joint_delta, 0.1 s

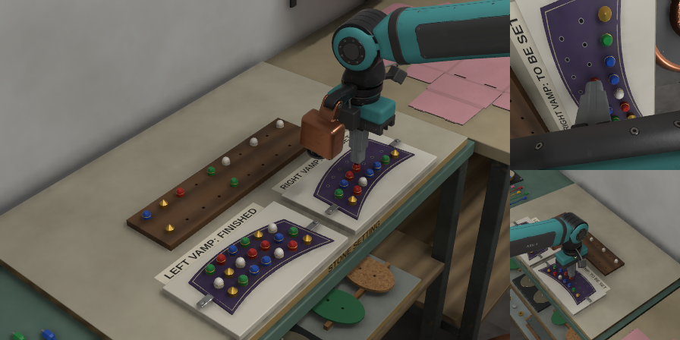R joints -25 -12 121 0 71 -84, 472 192 868, -1 0 -100, -94 -33 1, 0. Camera -405 901 1648, 70 -40 -59, -51 -86 -3

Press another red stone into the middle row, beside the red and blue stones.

R501500501503498498500
